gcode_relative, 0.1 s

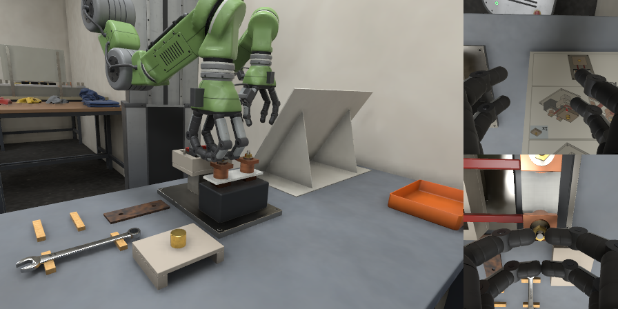R 477 -47 124, 0 0 -100, 97 26 0, 8, tips 19 -12 130, 18 12 130, -18 7 128, -18 -7 128. L 259 179 170, 0 0 -100, -20 98 0, 71, tips 18 44 147, 18 -43 146, -18 -44 147, -18 44 146. Base. Camera 948 -262 271, -86 45 -25, 46 89 5

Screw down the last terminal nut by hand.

T1 G91 G1 X0.0 Y0.0 Z0.0 A0.0 B0.0 C0.0 S6.2
T1 M100 (thumb) 0.0 -2.6 1.6
T1 M100 (index) 0.0 5.2 2.5
T2 G91 G1 X0.0 Y0.0 Z0.0 A0.0 B0.0 C0.0 S72.0
